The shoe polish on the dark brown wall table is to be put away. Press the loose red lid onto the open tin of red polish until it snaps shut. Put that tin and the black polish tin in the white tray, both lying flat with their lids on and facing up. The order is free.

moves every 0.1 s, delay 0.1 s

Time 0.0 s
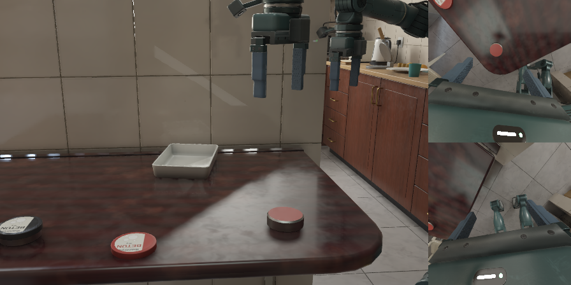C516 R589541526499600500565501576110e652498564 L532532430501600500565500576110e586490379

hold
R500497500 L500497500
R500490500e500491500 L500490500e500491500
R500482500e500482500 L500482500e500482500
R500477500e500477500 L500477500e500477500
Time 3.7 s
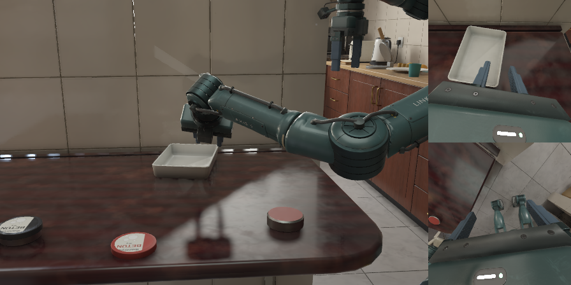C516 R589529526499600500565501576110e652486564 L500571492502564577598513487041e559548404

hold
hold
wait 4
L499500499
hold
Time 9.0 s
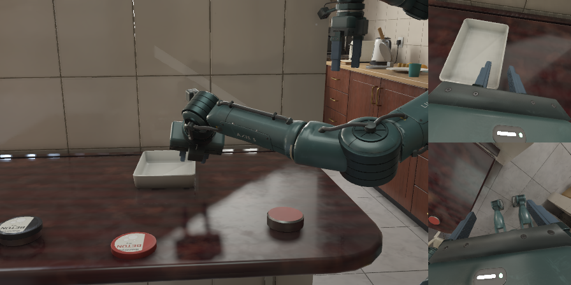C516 R589529526499600500565501576110e652486564 L492581482488565575599514504036e561550400

L500524501500500500500
L500515500
L500507500
hold
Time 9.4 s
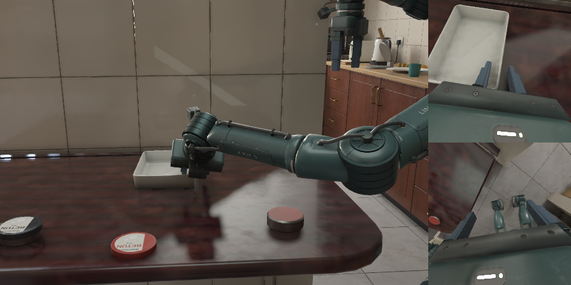C516 R589529526499600500565501576110e652486564 L492589482489565575599513503036e562553401

hold
L500499499500500500464
hold
L500500500
hold
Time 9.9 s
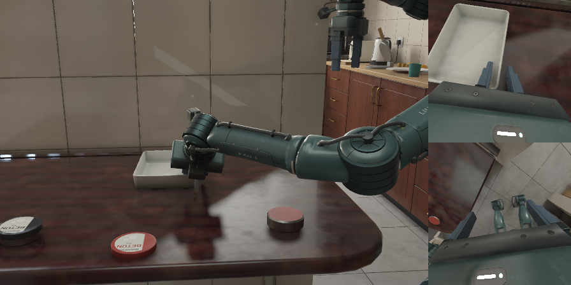C516 R589529526499600500565501576110e652486564 L492588482488565575599514504026e562553401

hold
hold
hold
hold
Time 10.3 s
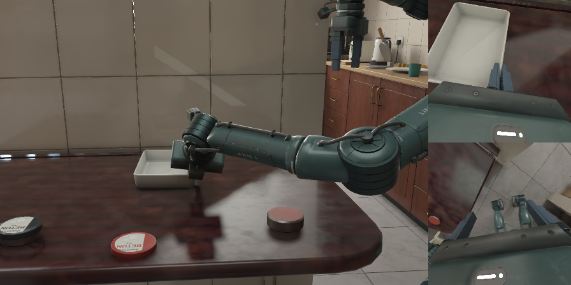C516 R589529526499600500565501576110e652486564 L492589482489565575599513503004e562553401

L500492500
L500483499
L499475499
L500475500
L500478500
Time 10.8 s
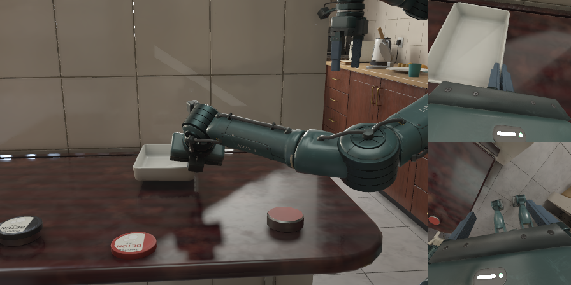C516 R589529526499600500565501576110e652486564 L492582481489565575599513503004e561550400

L500484500
L500491500501500500500
hold
hold
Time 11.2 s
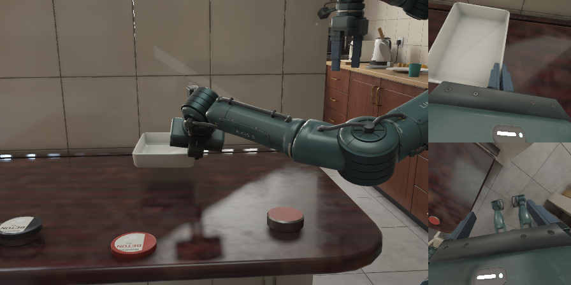C516 R589529526499600500565501576110e652486564 L492576481489565575599513504004e561549399

hold
L494497490500495500500
L487494477500489500500e504491483
L481490466500484500500e506485476
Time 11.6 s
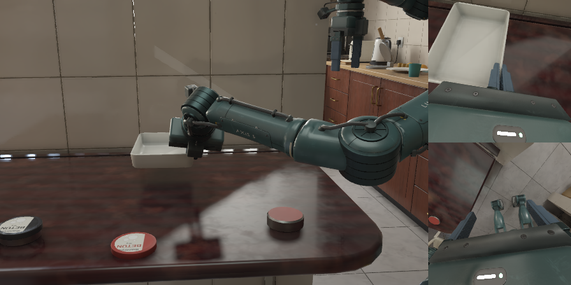C516 R589529526499600500565501576110e652486564 L490575479485565574599513509004e561549399

L479490461499482500500
L477490457499481499500
L477491457499481499500
L476492456499481499500
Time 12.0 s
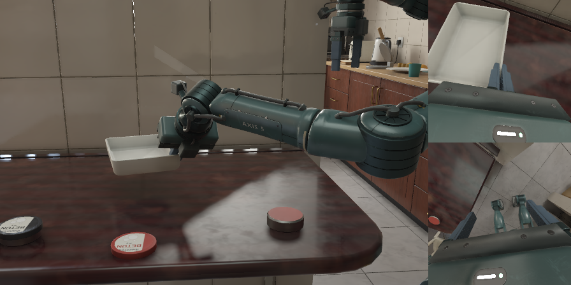C516 R589529526499600500565501576110e652486564 L481572462467567567593512534004e564542389

L476493456499481500500
L476495455499480500500
L477497456499480499500
L477498455499480499500
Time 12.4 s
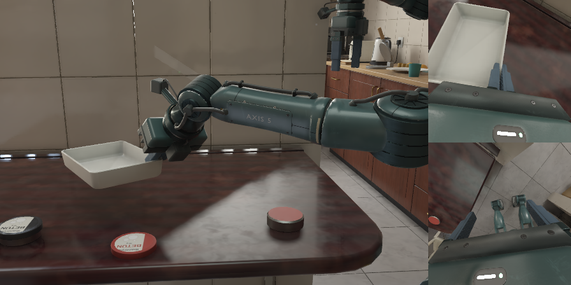C516 R589529526499600500565501576110e652486564 L471569443451568554580511559004e566537383

L477498455499481499500
L477497454499481499500
L478497455499481499500
L478498455498480500500
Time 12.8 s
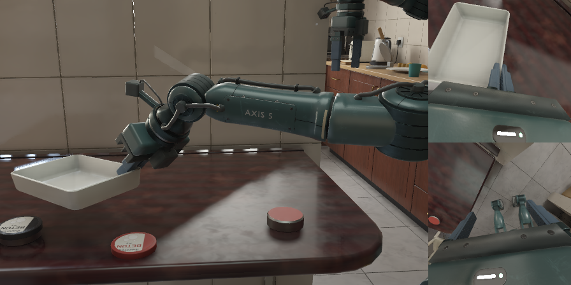C516 R589529526499600500565501576110e652486564 L460569422438570535558511581004e567534381

L478498455498480500500
L478499454499480500500
L479501454499480499500
L481508458499481499500
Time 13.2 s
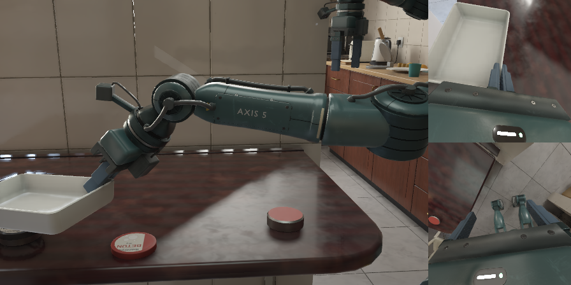C516 R589529525499600500565501576110e652486564 L451568402432572514532512594004e563535386

L484514465499483500500
L490519479499489500500
L496519492
L499512498
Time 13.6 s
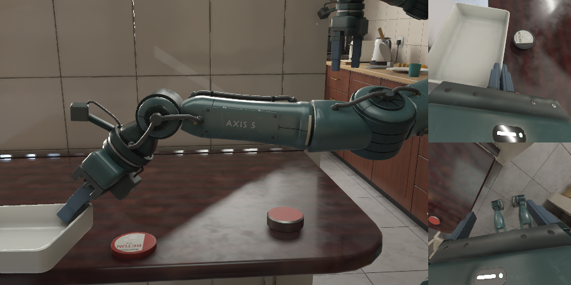C516 R589529526499600500565501576110e652486564 L447575393431572502516512598004e560537393

hold
L500500500
L500499501499500500500
hold
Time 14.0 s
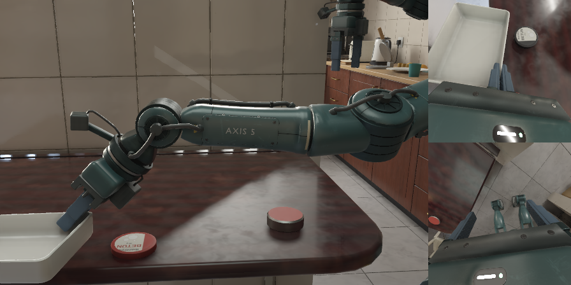C516 R589529526499600500565501576110e652486564 L447577392431573502517513598004e560537393

hold
L498506503500501501500
L497512506
L497515506
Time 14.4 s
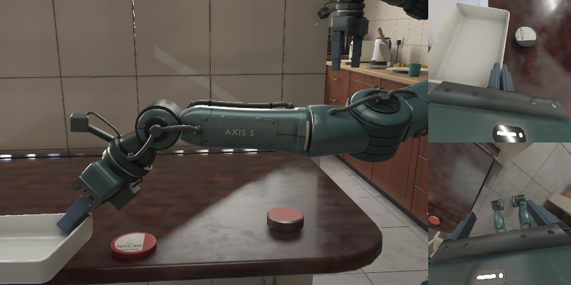C516 R589529526499600500565501576110e652486564 L446579394431572503517513598004e560538394

L499514504499501500500
L500508506499503500500
L500503510500506501500
L500500515500509501500
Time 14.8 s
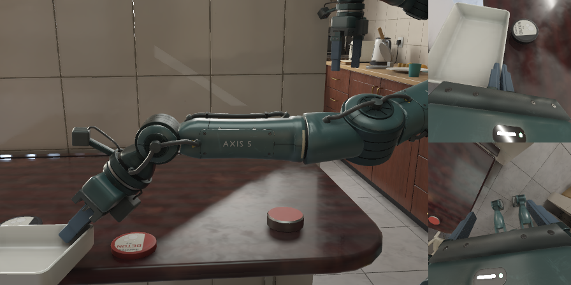C516 R589529525499600500565501576110e652486564 L446583396431572504520513597004e559540396

L500500518500510500500
L501499520500510500500
L501499519499510501500
L502499518499511501500
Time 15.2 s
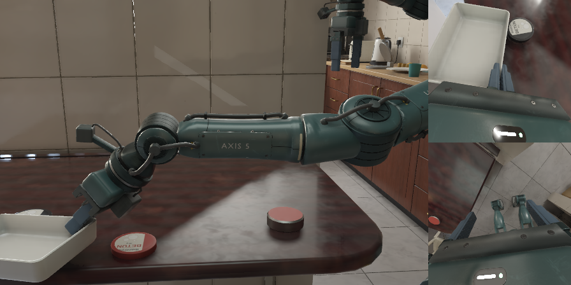C516 R589529526499600500565501576110e652486564 L446583404433572515536514592004e559541397

L503499519500511500500
L504499519500511500500
L504500519500511500500
L505500518500511501500
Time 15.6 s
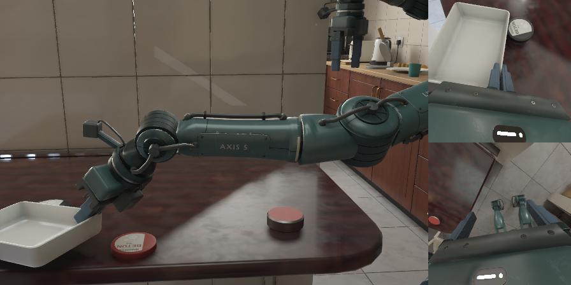C516 R589529526499600500565501576110e652486564 L448583412436573526550513585004e558541399

L505499518500511501500
L506499518500511500500
L507499518500511500500
L508500517500510501500e501500497
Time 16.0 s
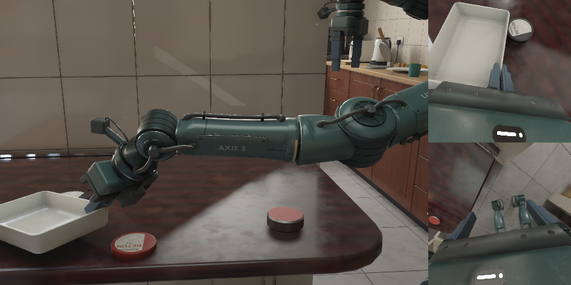C516 R589529526499600500565501576110e652486564 L450583420441572536564513576004e558542400

L509500517500510501500e501501496
L510499516500511500500e500501499
L510499517500511500500e500502500
L509498516500511501500e500501500
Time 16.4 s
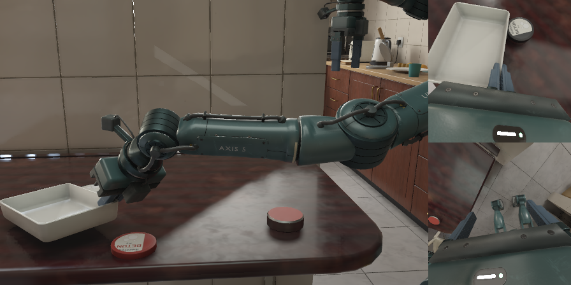C516 R589529526499600500565501576110e652486565 L454583426447572544573513567004e558542399

L510500515500511501500
L511500514500512500500
L511500513500511500500
L507499508500507501500
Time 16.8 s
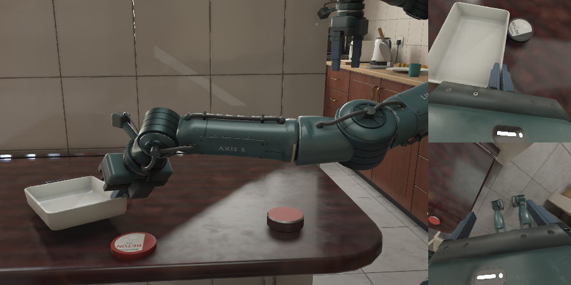C516 R589529526499600500565501576110e652486564 L458583433455572552584513553004e558543400

hold
L500499500
hold
L499498500
L498488498500500500500
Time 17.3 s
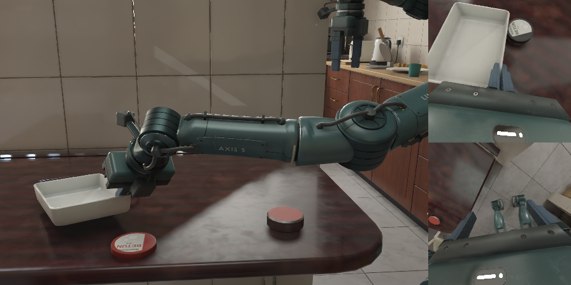C516 R589529526499600500565501576110e652486564 L459583434457572554586514550004e558543400

L497477499
L502468508500502500500
L510467520501504501500
L520479533502509501500
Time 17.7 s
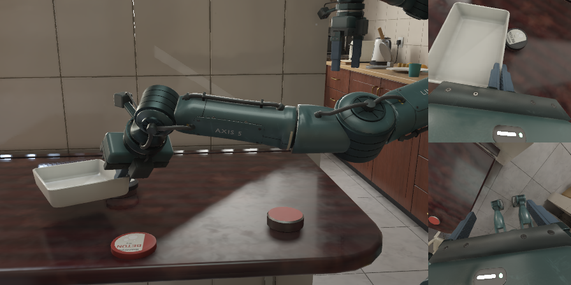C516 R589529526499600500565501576110e652486564 L460573436458572555587513548004e557540400

L529494542502514501500
L533502548503517501500
L533503548503517501500e502510500
L534502548503518500500e501508504
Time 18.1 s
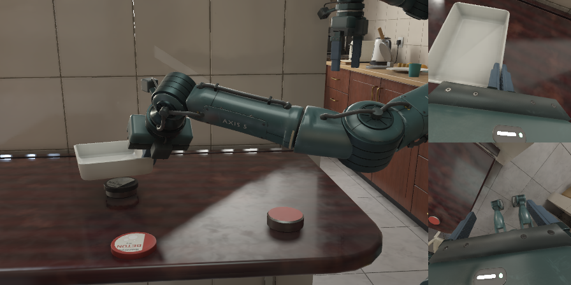C516 R589529526499600500565501576110e652486564 L472570454469570564594513531004e560543397

L534503547502517500500e499508507
L534503546503517501500e498510510
L534503547503517501500e498511514
L533502546503517501500e497510517
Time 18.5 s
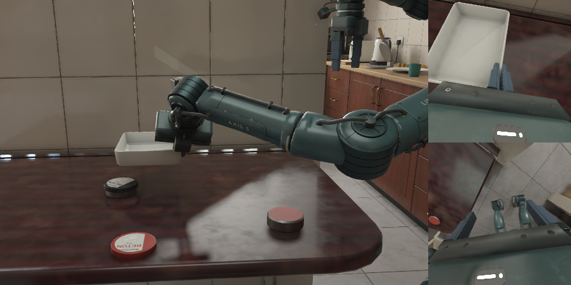C516 R589529526499600500565501576110e652486564 L486572474486568572599513507004e560546400

L533504546503516501500
L529513540502511501500
L524523533501506500500
L513530519
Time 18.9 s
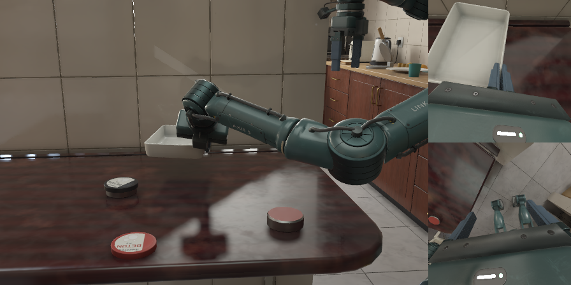C516 R589529526499600500565501576110e652486564 L500577493501566576598513487004e559553408

L504532507
L500527501
L500517500500500500530
L500507500
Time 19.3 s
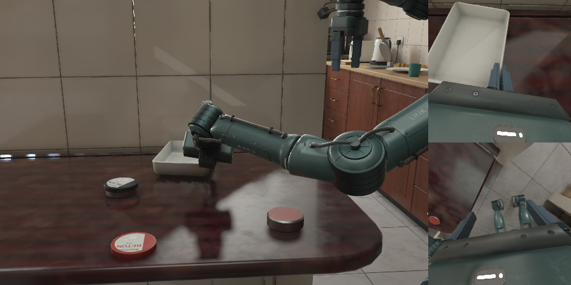C516 R589529526499600500565501576110e652486564 L501587495502565576598513487004e561557409

hold
hold
hold
hold
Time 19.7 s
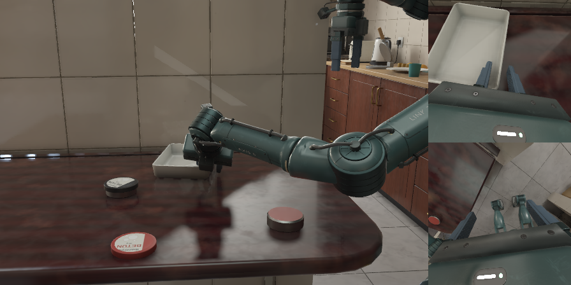C516 R589529526499600500565501576110e652486564 L501588495502565576598513487034e561557409

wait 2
L500488500
L499475498500499500540
L495466488499492498540
L490466476498484496540
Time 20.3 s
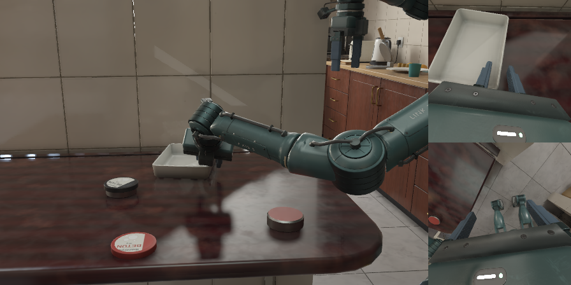C516 R589529526499600500565501576110e652486564 L501584495501565576598513488035e560556409

L484479462497477494540e505481465
L480493451496472493540
L479503445495471493540
L479504445496471493533
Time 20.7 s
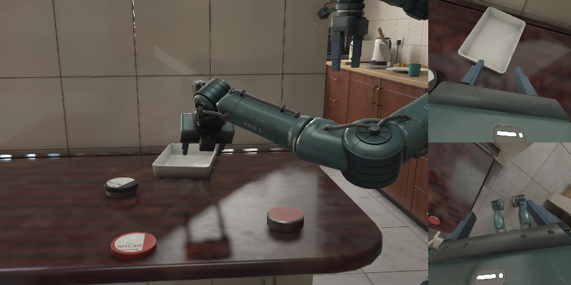C516 R589529526499600500565501576110e652486564 L494575477480570568597504523076e564546392

L479504444496470492500
L480504443495470492500
L480504443495470492500
L480504443496471493500
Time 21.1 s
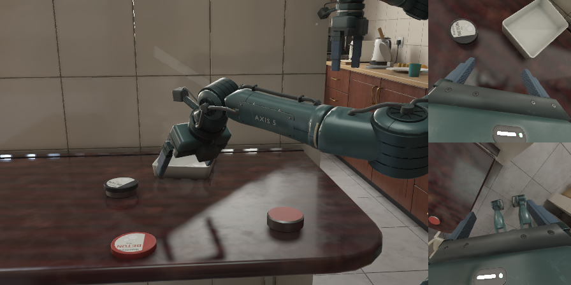C516 R589529526499600500565501576110e652486564 L486576456464577553582498558104e567539383

L480504442496470493500
L481504441495470492500
L482505442495470492500
L482504443495471493500
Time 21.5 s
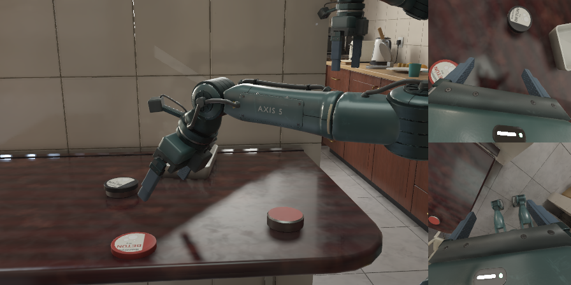C516 R589529526499600500565501576110e652486564 L477578429454585527545496589104e569533379

L485504447496473493500
L487504454496477494500
L491503466497482496500
L493502476498487497500
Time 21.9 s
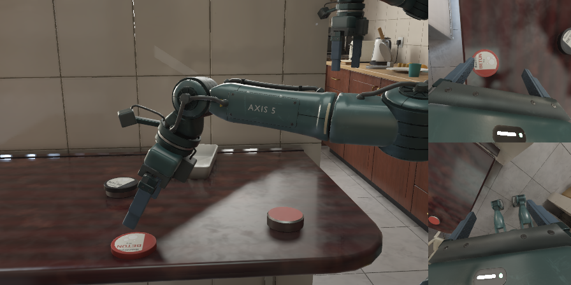C516 R589529526499600500565501576110e652486564 L471580408456590506510499599104e567535382

L497501488499493498500
L499501496
hold
hold
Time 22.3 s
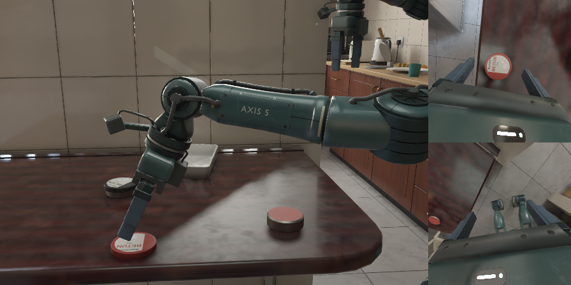C516 R589529526499600500565501576110e652486564 L470580403458591501501500600104e566535383

L499509501500501500484
L498518501
L499523501499500500500
L499520500
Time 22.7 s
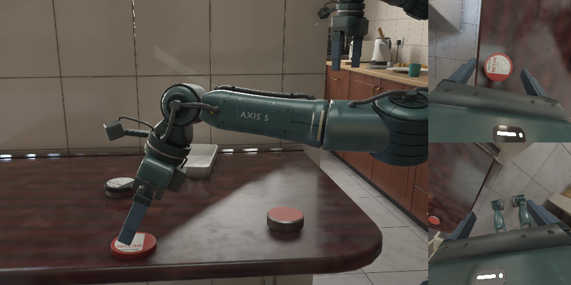C516 R589529526499600500565501576110e652486564 L470584403458591501502500600092e566537384

L500516501
L500510500
L500505500
hold
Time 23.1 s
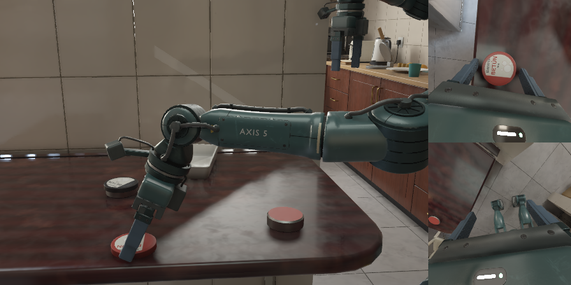C516 R589529526499600500565501576110e652486564 L470591404458591500502501600088e566539385

hold
L500500500500500500460
L500500500500500500460
L500500500500500500460
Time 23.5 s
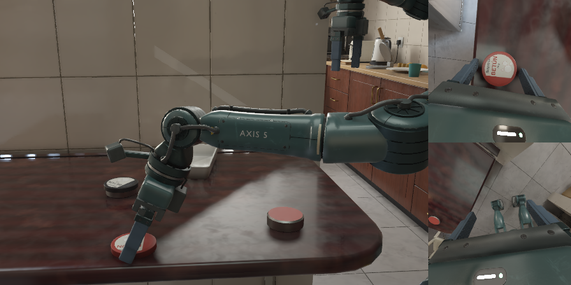C516 R589529526499600500565501576110e652486564 L470591404458591500501501600085e566539385

L500500500500500500460
L500500500500500500490
L500500500500500500490
L500500500500500500490
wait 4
L500488500
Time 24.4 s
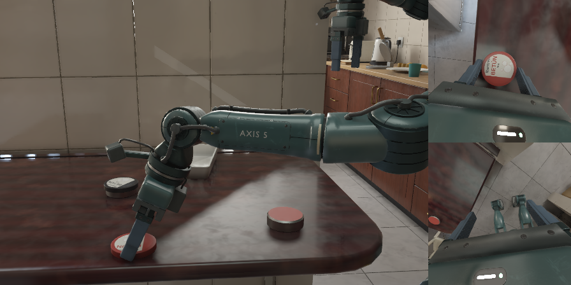C516 R589529526499600500565501576110e652486564 L470591404458591500501501600074e566539385

L503475501500501500500
L514465504500503501500
L527465509501506501500
L540476514500508500500
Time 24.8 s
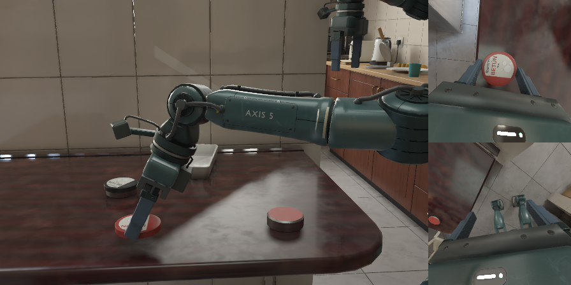C516 R589529526499600500565501576110e652486564 L473581405457590501504501600074e567535381

L549490519500509499500e524424476
L556500520500509499500
L556502517501507499500
L557503516501507498500
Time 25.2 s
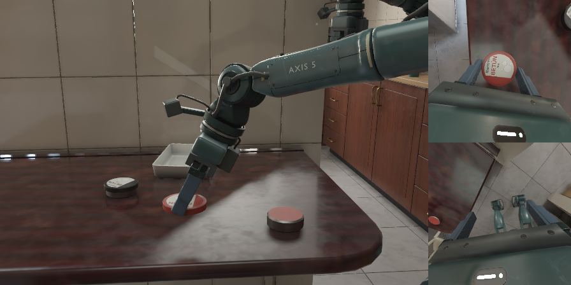C516 R589529526499600500565501576110e652486564 L493576412457590506516501599074e577507371

L557502517501508498500
L556501517500508499500
L555501517500508500500
L550502515500507499500
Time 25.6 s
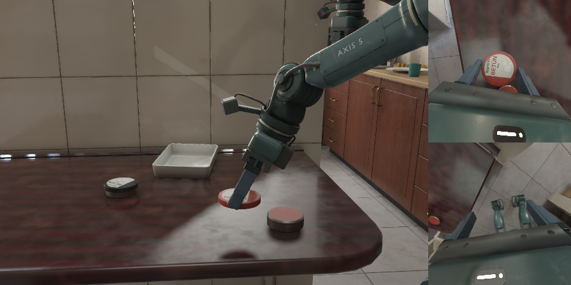C516 R589529526499600500565501576110e652486564 L517576419459590511527501596074e587490369

L543501513501506499500
L533501510501505499500
L523501507500504500500
L512501504
